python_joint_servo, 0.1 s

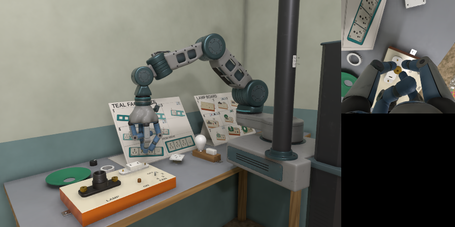R joints 0 -82 39 79 0 61 -88, 291 460 117, 0 1 -100, -99 17 0, 15, tips 0 -18 160, 24 0 157, 0 15 158, 23 0 99. Torso joints 589. Base. Camera -506 765 374, 88 -46 -15, -47 -88 -2
arm.servo_j([-0.003, -1.423, 0.679, 1.386, -0.008, 1.069, -1.540])
arm.gripper.move(0.015)
arm.move_thumb(0.000, -0.018, 0.160)
arm.move_index(0.024, 0.000, 0.157)
arm.move_middle(0.000, 0.015, 0.158)
arm.move_ring(0.023, 0.000, 0.099)
torso.move(0.589)
base.move(0.000, 0.000, 0.000)

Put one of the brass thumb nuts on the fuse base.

arm.servo_j([0.000, -1.425, 0.697, 1.395, -0.007, 1.042, -1.542])
arm.gripper.move(0.001)
arm.move_thumb(0.000, -0.013, 0.158)
arm.move_index(0.025, 0.000, 0.158)
arm.move_middle(0.000, 0.006, 0.154)
